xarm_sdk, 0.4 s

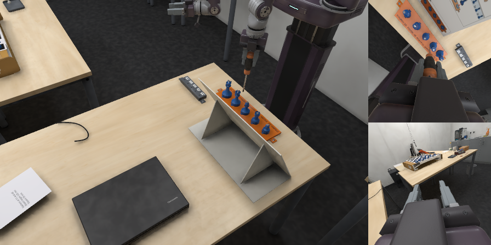R 417 -456 254, 79 -60 -9, -61 -80 0, 50. L 383 109 267, -1 0 -100, 64 -77 -1, 30. Base. Camera 1100 761 942, -36 -56 -75, -85 53 0
right.set_servo_cartesian([417.2, -455.7, 254.4, -178.8, -84.7, -38.5])
right.set_gripper_position(450)
left.set_servo_cartesian([382.9, 108.6, 266.6, -179.5, 0.2, 39.5])
left.set_gripper_position(273)
base.move(0.0, 0.0, 0.0)

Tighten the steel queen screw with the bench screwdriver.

right.set_servo_cartesian([417.3, -455.7, 254.3, -179.0, -84.7, -38.2])
left.set_servo_cartesian([382.4, 94.7, 270.5, -179.7, -0.3, 85.2])
left.set_gripper_position(256)
base.move(0.0, 0.3, 0.0)
